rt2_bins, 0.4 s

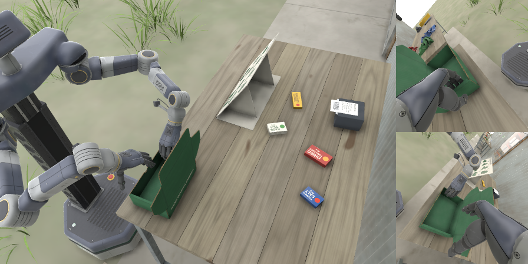R 552 -85 1085, 7 -7 -99, 11 99 -6, 96, tips 15 -11 123, 21 103 125, 4 104 125, -13 105 122, -28 103 103. L 508 170 888, 1 5 -100, 5 100 5, 30, tips 16 -39 122, 21 -85 125, 4 -84 125, -12 -83 122, -28 -84 109. Base. Camera 1052 -436 1922, -35 54 -76, 89 45 -9

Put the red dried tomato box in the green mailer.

0 152 127 187 128 101 108 0 128 128 128 128 128 128 128 128 128 128 128 128 128 128 128 127 127 186 125 120 113 7 128 146 130 128 117 127 128 117 129 128 116 128 127 118 124 128 128 128
